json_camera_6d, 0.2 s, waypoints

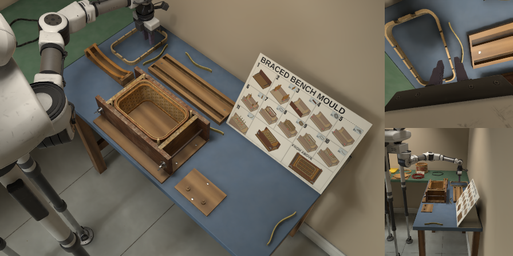R -176 -362 1639, 1 55 84, 69 61 -40, 26. Base. Camera 1264, -1 -54 -84
{"arm": {"position": [-0.176, -0.362, 1.639], "rotation": [0.727, -0.578, 0.369, 0.686, 0.605, -0.404], "gripper": 0.026}, "base": [0.000, 0.000, 0.000]}

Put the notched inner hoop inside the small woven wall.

{"arm": {"position": [-0.176, -0.349, 1.665], "rotation": [0.693, -0.611, 0.383, 0.721, 0.578, -0.383], "gripper": 0.026}, "base": [0.000, 0.000, 0.000]}
